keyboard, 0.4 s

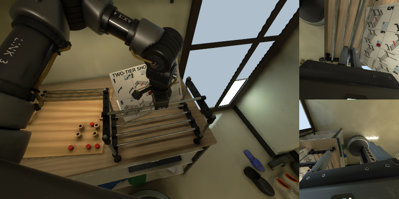R 482 312 154, 0 100 0, 34 0 -94, 110. L 30 448 349, -3 99 15, -21 -15 97, 10. Head 13 49. Camera 706, 0 76 65, 100 0 0

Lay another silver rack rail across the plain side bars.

L> a1 f9 x10
